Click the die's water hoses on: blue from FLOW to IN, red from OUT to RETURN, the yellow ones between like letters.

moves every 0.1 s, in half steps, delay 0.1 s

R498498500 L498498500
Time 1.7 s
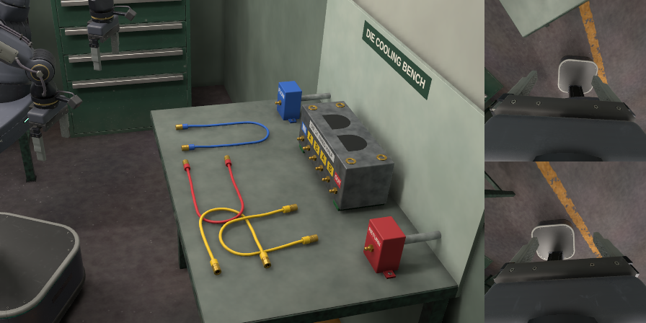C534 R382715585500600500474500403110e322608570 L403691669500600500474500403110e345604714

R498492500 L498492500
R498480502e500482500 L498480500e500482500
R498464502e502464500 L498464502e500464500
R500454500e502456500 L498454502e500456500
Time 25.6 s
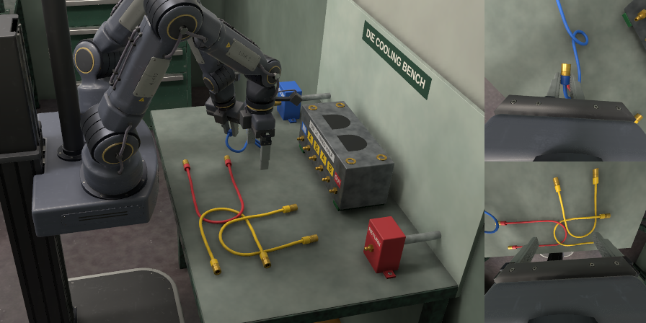C534 R515703565500600500525500403110e470597523 L506732641523594526575500434017e459606623

L597500526500578500500
L595504525500576500500
L593518527498564498500
L585532526498550498500
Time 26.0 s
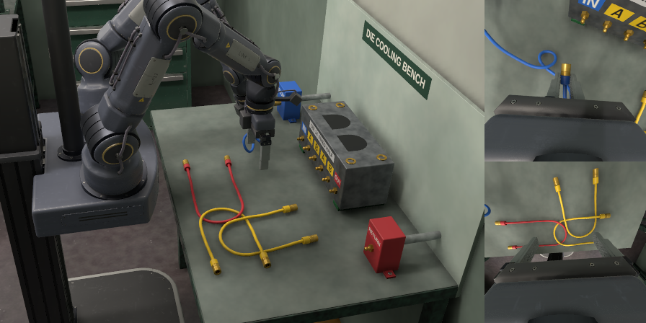C534 R515703565500600500525500403110e469597523 L527735646532594511534500406017e465612647

L562540516500528498500
L541538511500510498500
L527532506
L519524505
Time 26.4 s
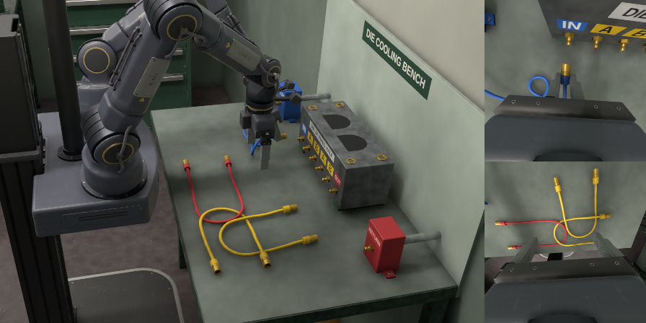C534 R515703565500600500525500403110e469597523 L536743649533594508525500403017e472623654

L510514504
hold
hold
hold
L506498499500502498500
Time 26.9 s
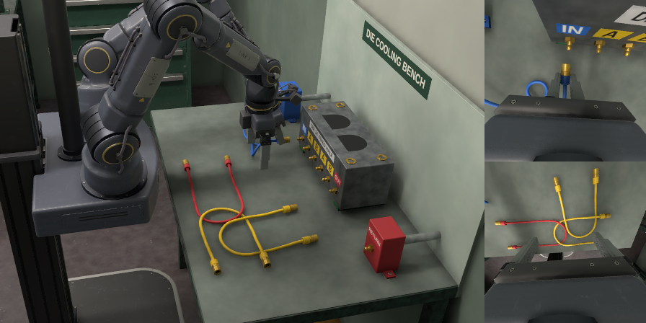C534 R515703565500600500525500403110e469597523 L537745649533594508525500403017e473625654

L512500500
L516500503500502500500
L520498503
L519498505
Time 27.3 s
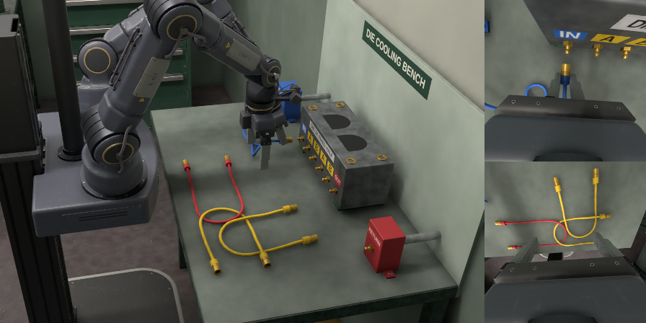C534 R515703565500600500525500403110e469597523 L540745649533594508524500403017e474627656

L517500505
L518498503
L517498505
L517498507
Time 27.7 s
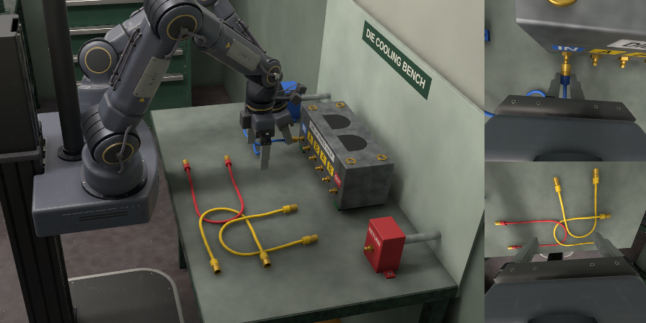C534 R515703565500600500525500403110e469597523 L544745650533594508524500403017e475630658

L518498503
L523496506
L529496507
L535496510501502494500
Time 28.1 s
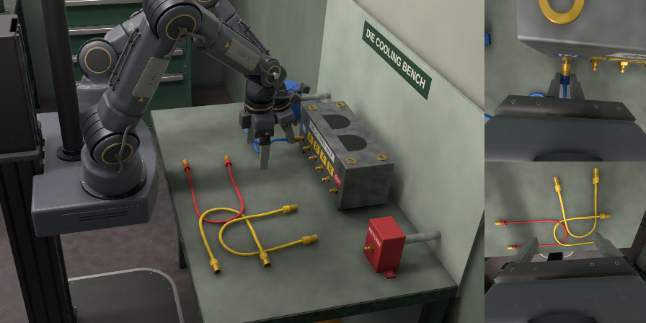C534 R515703565500600500525500403110e470597523 L545745651531595508524500403017e476632659

L541494511
hold
hold
L521496505
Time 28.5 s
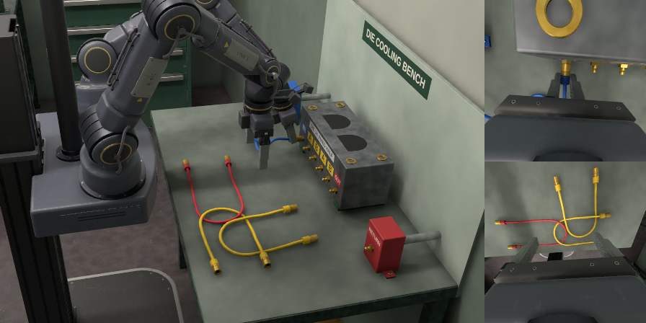C534 R514703565500600500525500403110e470597523 L547745651529595508523501403017e476633660

L512498502
L502498498
L494498497e497490493
L492498497e498496500
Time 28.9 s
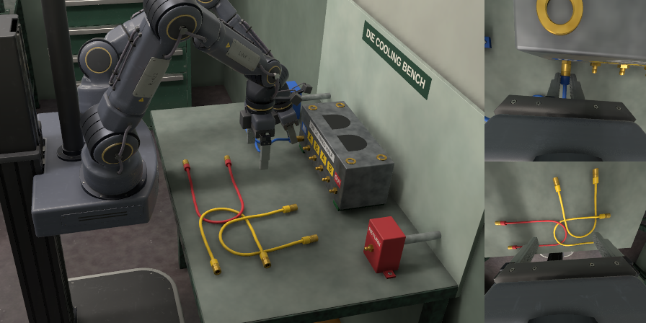C534 R515703565500600500525500403110e470597523 L547745651533594508523500403017e476631659

L492498497
hold
hold
L496498497
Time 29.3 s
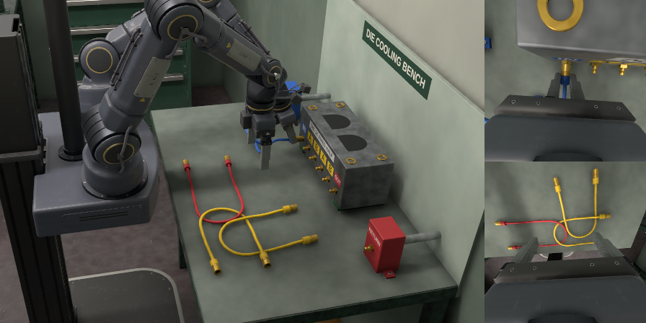C534 R515703565500600500525500403110e469597523 L547745651534594508523500403017e476631659

L498498498500500500518
L500498498
hold
hold
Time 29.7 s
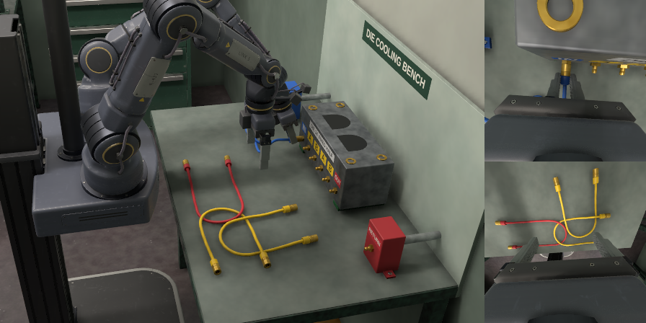C534 R515703565500600500525500403110e469597523 L547745651533594509524501403017e476631659

hold
hold
R500502498 L496496499
R511514492501498496500 L492486499
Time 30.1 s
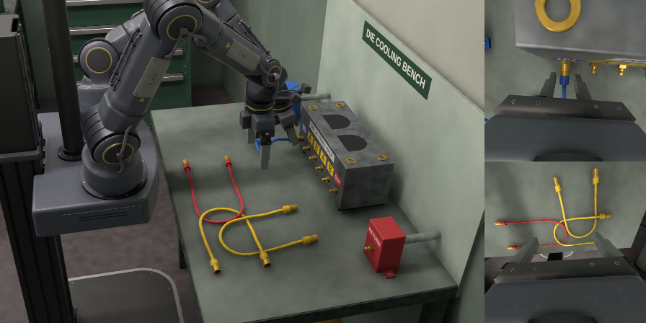C534 R515703565500600500525500403110e470597523 L547745651533594508523500403035e476631659

R527530482502498490496 L490472498
R552556468504496485500 L485460496
R574576457507492479467 L477450492500500502500
R581584450508492477500 L464436486499500504500
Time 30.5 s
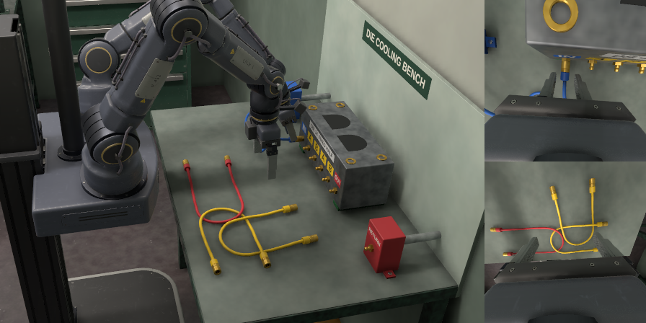C534 R524713560508600502528500404101e477601523 L544738650534594508523500403035e471625659

R583588448508492475460 L451420480499500508500
R583586450508492475467 L437412474498500510500
R578582454508494477475 L430408471496500512503
R561564463505494481500 L424402468496498514500
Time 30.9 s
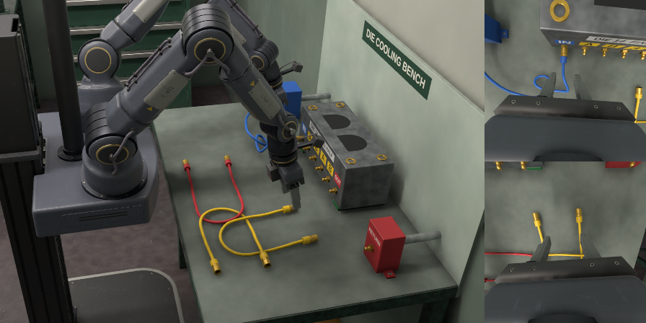C534 R544734548526596510534501406040e491612521 L531718645527596507524500403035e458611660

R538540476504496486500 L422400465496498515504
R518516487501498492500 L421400465497500516500
L422400467497500516500e430462505
R500498502 L422402467496500515500
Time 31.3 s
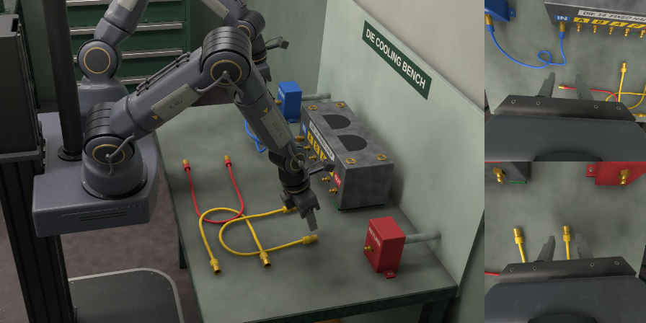C534 R550740545532594512536500407040e495617520 L517699638518598505524501403039e441600660

L422402467496500515500
L422400465496500515500
L424402466496498515500
L430408469498498514500
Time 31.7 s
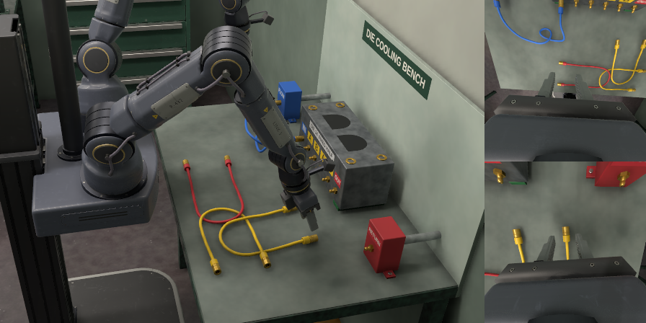C534 R550740545532594512536500407040e495617521 L501678631508600502524500403039e426594660

L439422474498500512500
L460450484497500508500
L479474491497500506500
L490488496
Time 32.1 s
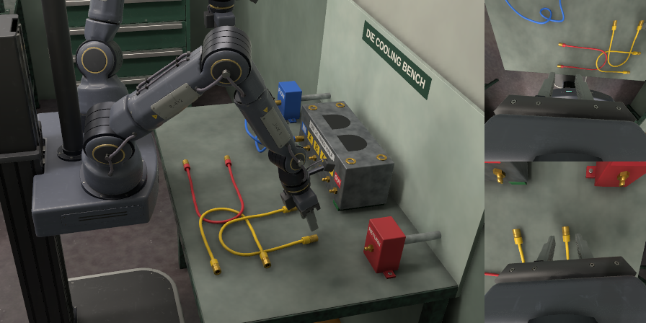C534 R550740545532594512536500407040e495617521 L490663626501600500525500403039e419592659

L496496499
hold
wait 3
R496496499 L498500502
hold
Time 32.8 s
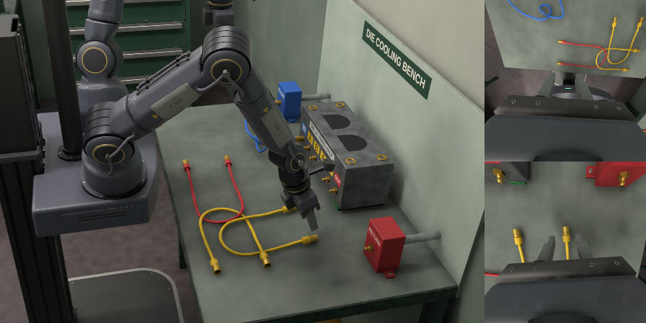C534 R550740545532594512536500407040e495617520 L489663626500600500525500403039e419592659

L498500502
hold
hold
R498516500
R498534500
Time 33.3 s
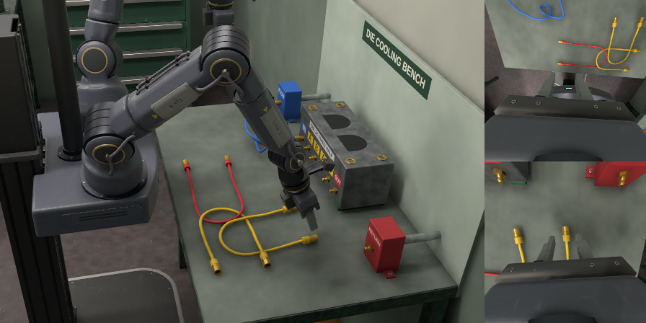C534 R549742545532594512536500407040e496618521 L489663626500600500525500403039e419592659

R498548502502500500500
R500554502
R498552500
R498538500
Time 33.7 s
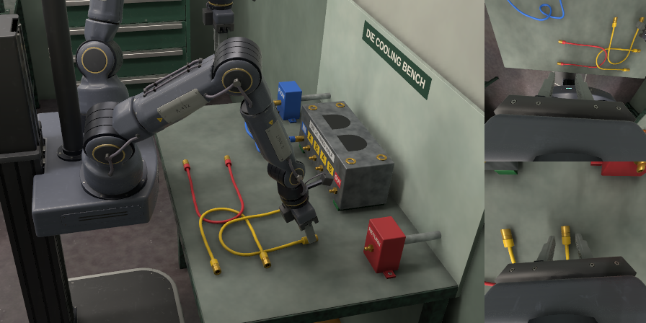C534 R549754545531594513536501407040e502625524 L489663626500600500525500403039e419592659

R498520500
hold
hold
R498498500500500500469
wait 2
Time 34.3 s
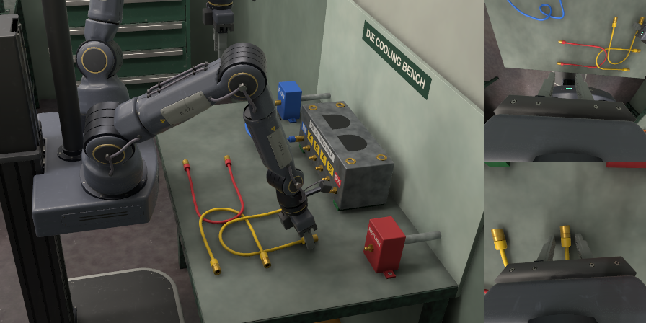C534 R549755545532594513536501407040e503628526 L489663626500600500525500403039e419592659

hold
hold
hold
hold
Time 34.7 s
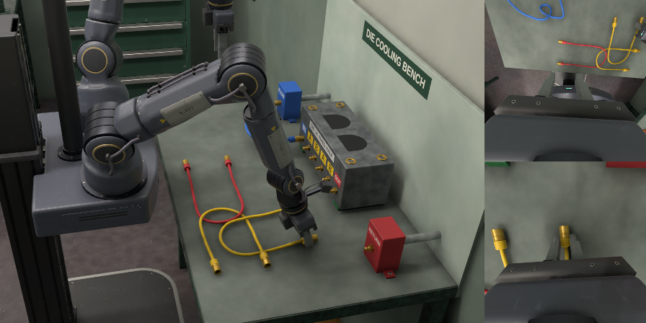C534 R549755545532594513536501407018e503627526 L489663626500600500525500403039e419592659

hold
R498476502
R497452504
R497436516500502500500
R495428534
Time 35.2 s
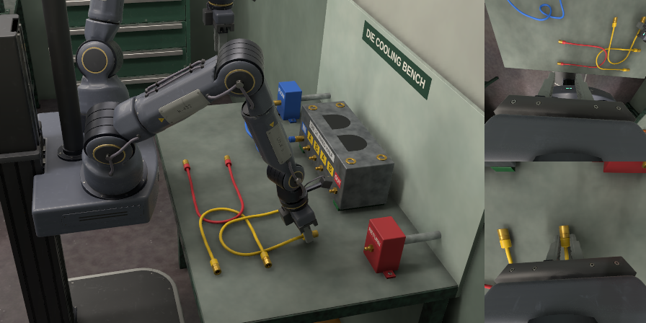C534 R549749545532594513536501407018e499621524 L489663626500600500525500403039e419592659

R490440577500504500500
R484462615498508500500
R481482635498510500500
R484494635500510500500
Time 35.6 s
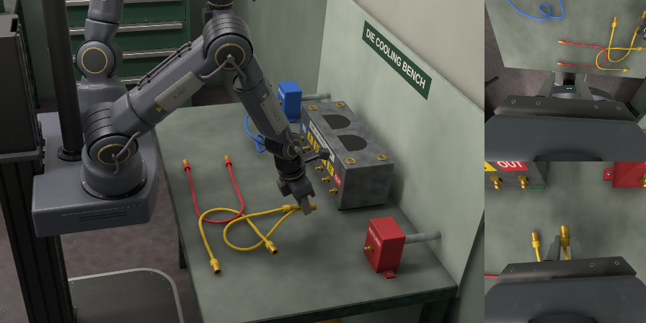C534 R547738565532594511532500405018e493614545 L489663626500600500525500403039e419592659

R494508629500510500500e488522612
R503516620500508500500e495534596
R511522581e504538561
R518524539500502498500e516534527
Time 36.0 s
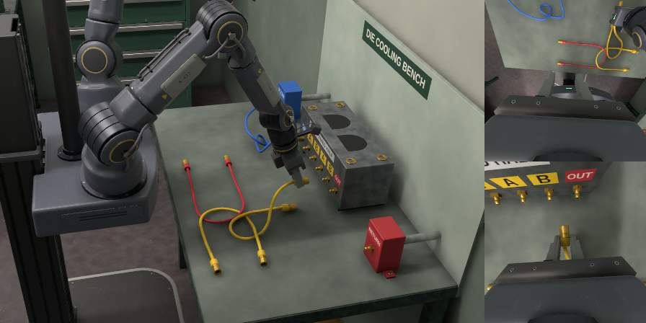C534 R547741592533594508525500403018e491620565 L489663626500600500525500403039e419592659

R520520513e519528507
R517514505e516522501
R508508501502500500500e508512499
Re504504501
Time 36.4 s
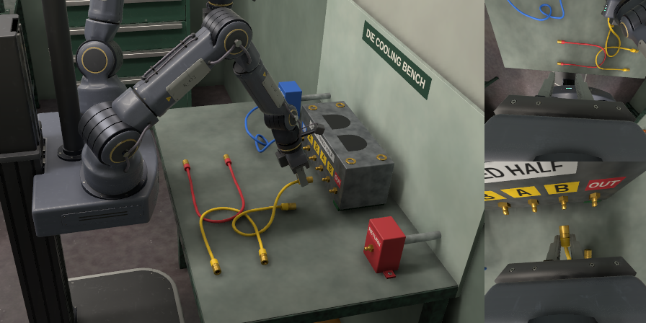C534 R551745595534594508525500403018e494625566 L489663626500600500525500403039e419592659

hold
hold
R506498499500502502500
R512498498
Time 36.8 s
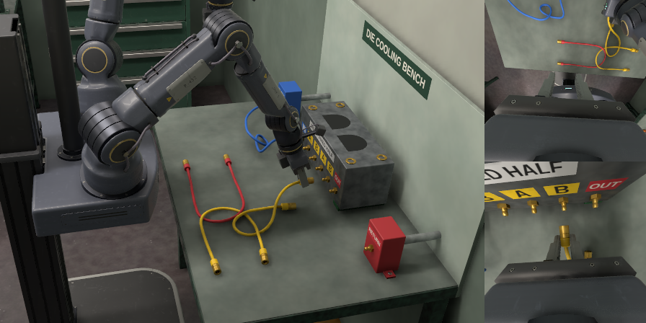C534 R551745595533594508525500403018e495625566 L489663626500600500525500403039e419592659

R518498499500502502500
R520498503
R521498505500502500500
R520498503
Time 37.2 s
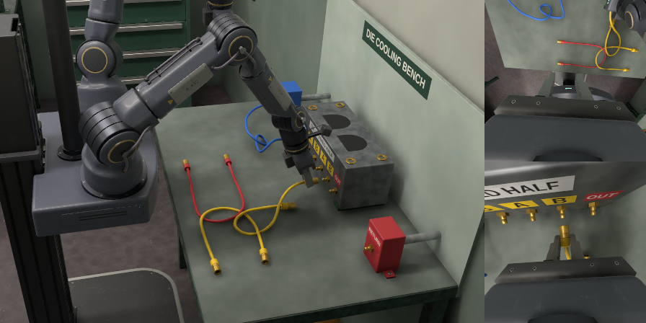C534 R555745595532594508524500403018e497627564 L489663626500600500525500403039e419592659

R518498503
R515496504
R515496504
R518496503
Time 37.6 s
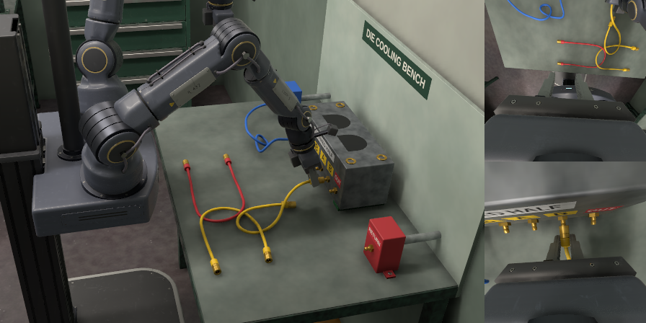C534 R559745596532595508524500403018e499629563 L489663626500600500525500403039e419592659

R524496504
R530496505
R535494508
R539494508
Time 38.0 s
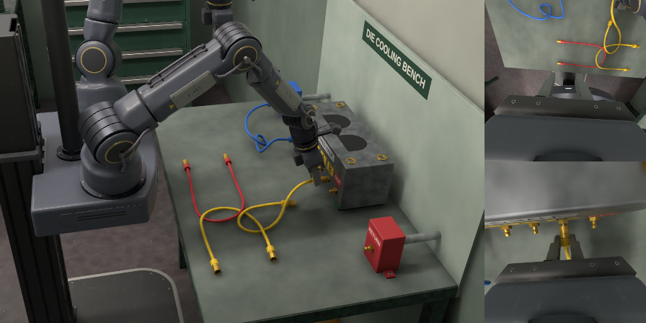C534 R561745597529595507524500403018e501632562 L489663626500600500525500403039e419592659

hold
hold
R522494503
R512496500
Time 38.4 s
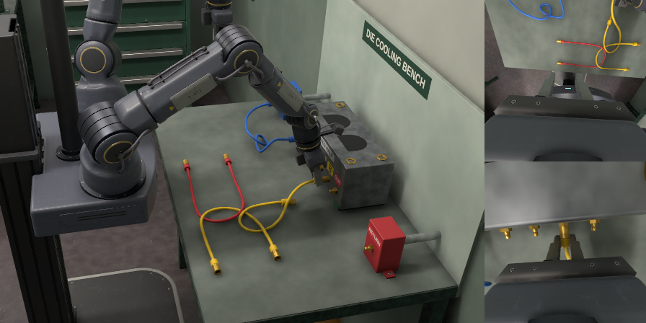C534 R561745597528596506524499403018e501632562 L489663626500600500525500403039e419592659

R502496498
R492498497
R492498497
R492496497
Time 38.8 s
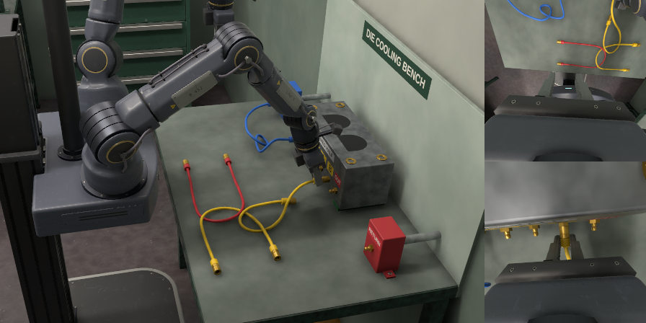C534 R561745597532594508524500403018e500630563 L490663626500600500525500403039e419592659

hold
hold
hold
hold
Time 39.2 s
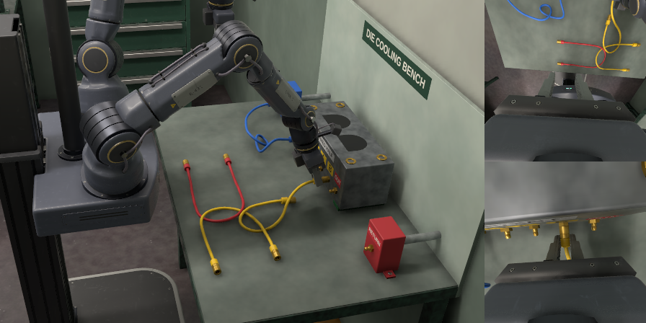C534 R561745597532594508524500403018e500630563 L490663626500600500525500403039e419592659

hold
hold
hold
hold
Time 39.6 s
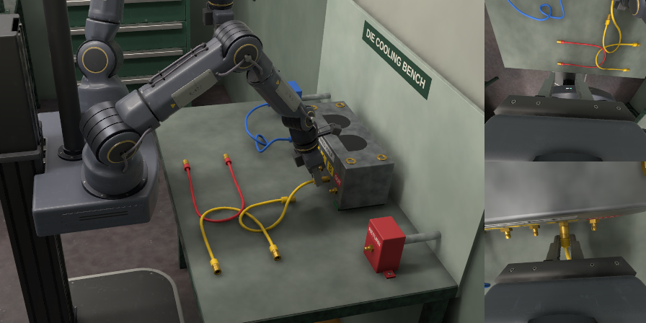C534 R561745597532594508524500403018e499630563 L489663626500600500525500403039e419592659

hold
hold
hold
hold
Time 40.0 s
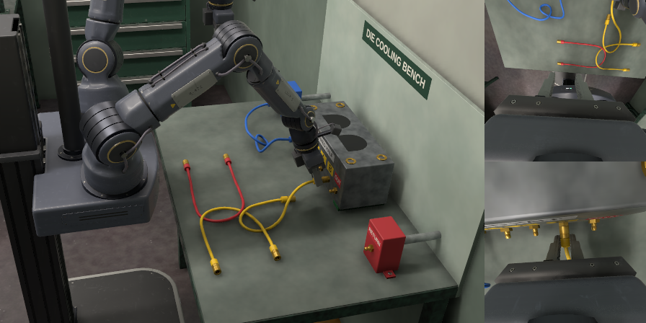C534 R561745597532594508524500403018e499630563 L489663626500600500525500403039e419592659

hold
hold
hold
hold
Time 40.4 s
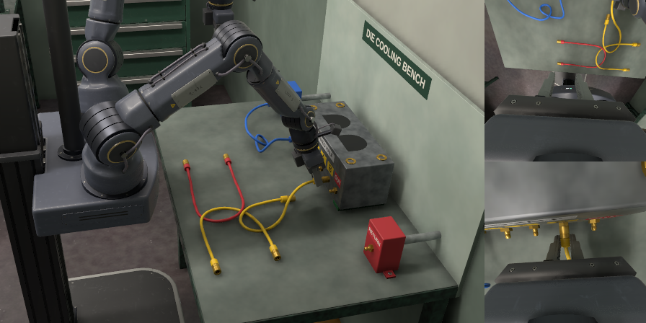C534 R561745597532594508524500403018e499630563 L489663626500600500525500403039e419592659

hold
hold
hold
hold
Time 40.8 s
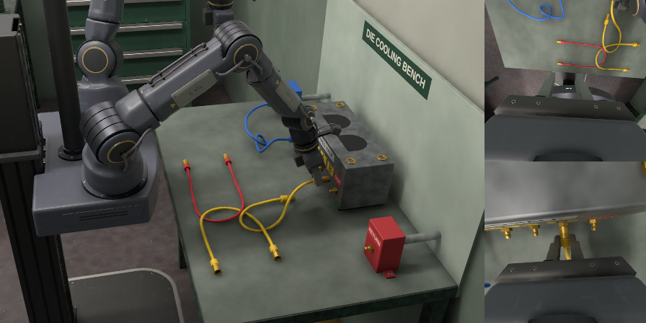C534 R561745597532594508524500403018e499630563 L489663626500600500525500403039e419592659

R496496497
R500496498498500500518
R502496498
hold
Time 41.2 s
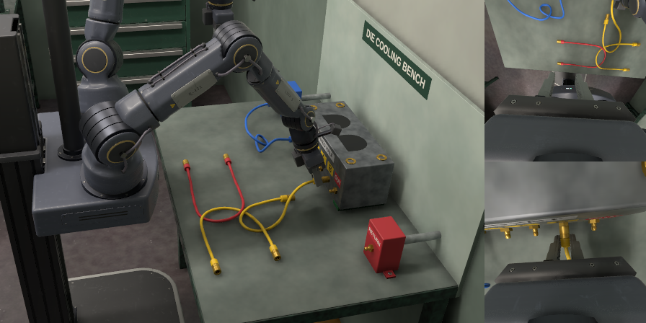C534 R561745597532594508524500403018e500630563 L489663626500600500525500403039e419592659

hold
hold
hold
R496498499 L498500502
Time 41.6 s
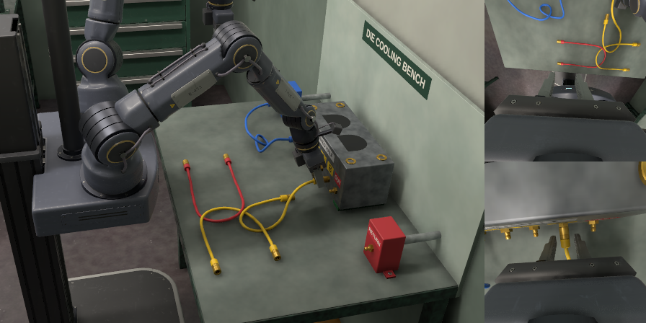C534 R561745597533594507524499403036e500630563 L489663626500600500525500403039e419592659

R492486499 L503502521
R486474496 L509506548
R471466489 L519514586
R450466482500496500503 L528520616
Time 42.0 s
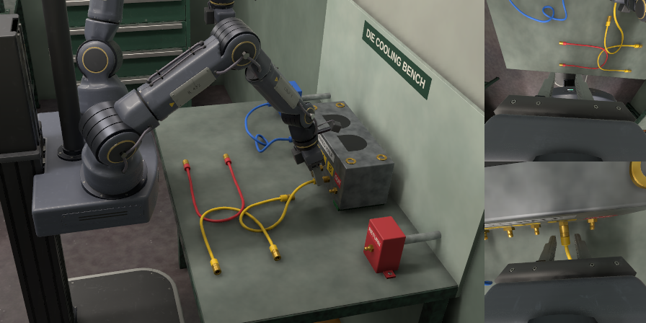C534 R559742596533594507524499403036e497625563 L491664634500600500525500403039e418593661

R416478468500492500500 L531522635
R391494458500492500504 L531520633
R397506459500492500500 L531522633
R418512467500494500500 L530522628
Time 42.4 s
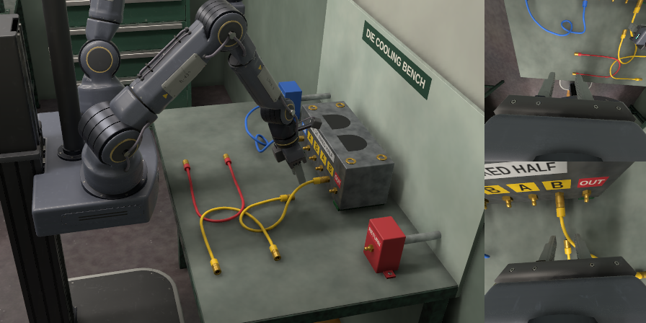C534 R540738589532594509529499404040e487614563 L498669663500600499525500403039e422595665

R456510481500498500500 L523516597
R483504491 L516510563
L507504530
hold
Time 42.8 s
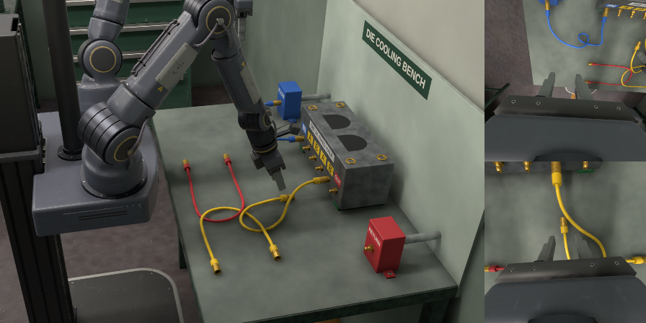C534 R532740586533594510531499405040e484613566 L503673682500600500525500403039e427598669

hold
hold
hold
hold
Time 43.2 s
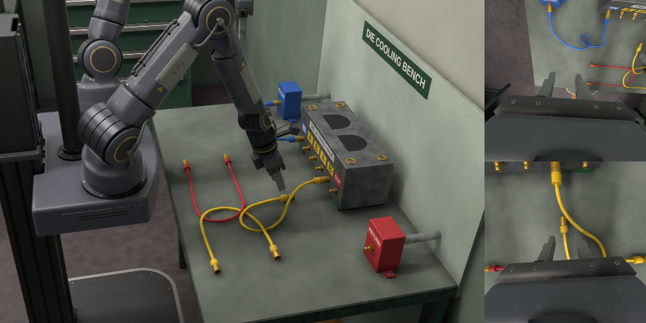C534 R532740586532594510531499405040e484613566 L503673682500600500525500403039e427598669

L499496496
R500500498 L499496494
hold
hold
R498498498
